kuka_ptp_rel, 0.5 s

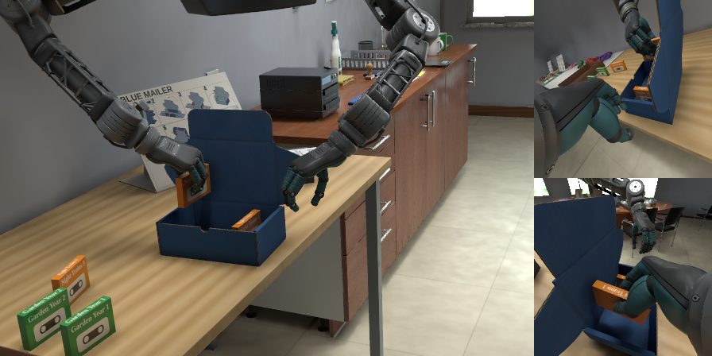R joints -56 66 3 117 110 -33 -50, 199 -280 155, -33 39 -86, 77 64 -1, 12, tips 15 26 124, 21 54 126, 4 52 126, -12 51 122. L joints 43 11 -80 68 93 -48 -58, 393 -116 123, -19 -13 -97, 10 98 -15, 40, tips 15 -19 124, 21 -74 125, 4 -74 125, -13 -75 122. Torso joints 573. Base. Camera 1626 -815 644, -85 43 -31, 47 88 -7

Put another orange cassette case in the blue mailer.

R: PTP_REL {A1 13.35, A2 -7.12, A3 -12.27, A4 -9.77, A5 -2.86, A6 -3.12, A7 -4.22}
R: GRIP(0.0)
L: GRIP(40.8)
